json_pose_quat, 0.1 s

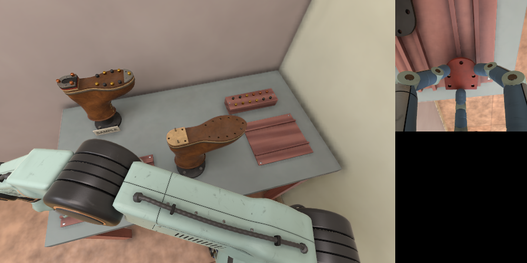R 265 600 51, 0 0 -100, -79 61 0, 44, tips 0 -28 146, 27 15 147, -27 15 147. Base. Head -14 60. Camera 38 194 747, 49 -12 -86, -24 -97 0
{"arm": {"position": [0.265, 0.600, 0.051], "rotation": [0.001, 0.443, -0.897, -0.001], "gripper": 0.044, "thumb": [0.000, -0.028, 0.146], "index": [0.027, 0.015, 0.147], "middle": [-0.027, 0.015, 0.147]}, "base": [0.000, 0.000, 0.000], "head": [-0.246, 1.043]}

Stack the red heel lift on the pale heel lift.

{"arm": {"position": [0.267, 0.584, 0.071], "rotation": [0.003, 0.376, -0.927, 0.000], "gripper": 0.029, "thumb": [0.000, -0.018, 0.143], "index": [0.013, 0.007, 0.141], "middle": [-0.013, 0.007, 0.141]}}
